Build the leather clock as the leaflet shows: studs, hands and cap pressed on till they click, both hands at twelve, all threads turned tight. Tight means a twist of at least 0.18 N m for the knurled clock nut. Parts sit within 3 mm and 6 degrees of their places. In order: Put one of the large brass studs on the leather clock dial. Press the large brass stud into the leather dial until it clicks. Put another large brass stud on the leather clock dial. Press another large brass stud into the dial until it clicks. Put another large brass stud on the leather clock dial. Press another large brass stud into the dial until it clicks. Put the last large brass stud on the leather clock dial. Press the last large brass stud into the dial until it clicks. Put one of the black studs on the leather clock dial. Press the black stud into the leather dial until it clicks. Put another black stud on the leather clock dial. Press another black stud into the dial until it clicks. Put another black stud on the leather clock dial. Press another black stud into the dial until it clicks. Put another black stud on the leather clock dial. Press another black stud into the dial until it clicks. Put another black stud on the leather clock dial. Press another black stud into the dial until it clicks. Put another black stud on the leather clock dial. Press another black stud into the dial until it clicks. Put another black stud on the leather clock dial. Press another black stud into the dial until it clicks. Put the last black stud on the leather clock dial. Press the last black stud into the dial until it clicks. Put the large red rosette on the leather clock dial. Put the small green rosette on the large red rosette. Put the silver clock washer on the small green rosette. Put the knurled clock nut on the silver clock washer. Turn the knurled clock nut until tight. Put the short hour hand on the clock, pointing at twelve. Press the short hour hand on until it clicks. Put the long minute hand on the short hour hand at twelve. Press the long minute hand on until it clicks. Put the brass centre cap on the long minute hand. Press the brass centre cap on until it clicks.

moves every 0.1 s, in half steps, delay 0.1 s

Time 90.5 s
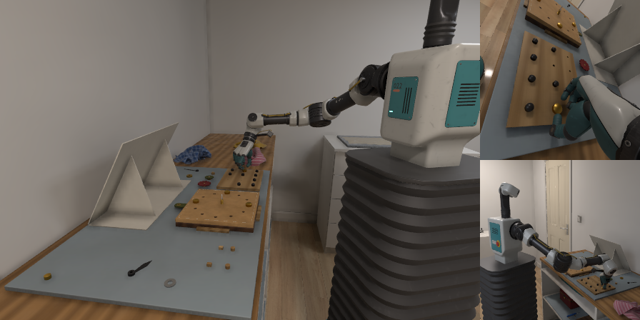C517 R505601551500600500444500417018t517524607i517570607m506544574r490540566l479539560e589534546

R498518496t501504500
Rt501503500i501495500
Ri501495500
R504500498t500502500
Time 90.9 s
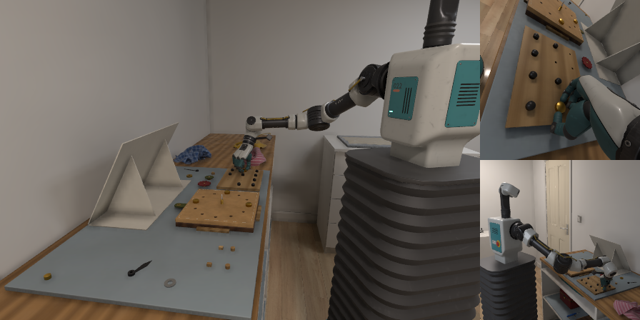C517 R504604551500600500444500417010t517528607i518564608m506544574r490540566l479539560e587537544

Rt500499500i500499500
Rt500502499i500498499m500500499r500500499l500500499
Rt501504498i501496498m500500497r500500497l501500497
Rt501505498i501495498
Rt501506498i501493498m500500497r500500497
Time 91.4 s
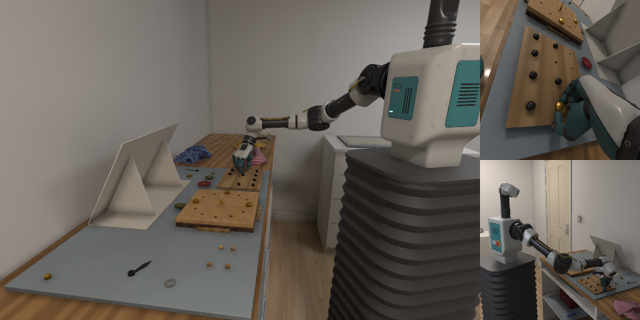C517 R504604551500600500444500417009t517529606i518562607m506544574r490540565l478539559e587538544

Rm500500497r500500497l501500498
Rm500500497l500500498
Rm500500497r500500497l500500498
R504496498m500500497r500500497l500500498
